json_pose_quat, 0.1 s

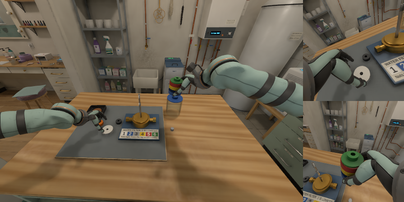R 578 -88 237, 11 63 -77, 99 -17 0, 48, tips 13 8 105, 19 69 105, 3 69 105. L 537 248 64, 7 -38 -92, -99 -16 -1, 45, tips 13 0 105, 13 -78 105, 5 -36 62. Base. Head 1 28. Camera 157 3 487, 81 2 -59, 2 -100 0
{"right": {"position": [0.578, -0.088, 0.237], "rotation": [0.221, -0.720, -0.604, -0.261], "gripper": 0.048, "thumb": [0.013, 0.008, 0.105], "index": [0.019, 0.069, 0.105], "middle": [0.003, 0.069, 0.105]}, "left": {"position": [0.537, 0.248, 0.064], "rotation": [0.124, 0.747, -0.635, 0.151], "gripper": 0.045, "thumb": [0.013, 0.000, 0.105], "index": [0.013, -0.078, 0.105], "middle": [0.005, -0.036, 0.062]}, "base": [0.000, 0.000, 0.000], "head": [0.024, 0.495]}

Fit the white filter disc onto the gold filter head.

{"right": {"position": [0.578, -0.088, 0.238], "gripper": 0.034, "thumb": [0.015, 0.031, 0.101], "index": [0.018, 0.055, 0.103], "middle": [0.004, 0.060, 0.103]}, "left": {"position": [0.536, 0.247, 0.059], "rotation": [0.125, 0.747, -0.635, 0.151], "gripper": 0.046, "thumb": [0.013, 0.001, 0.105], "index": [0.013, -0.080, 0.105], "middle": [0.005, -0.037, 0.062]}}
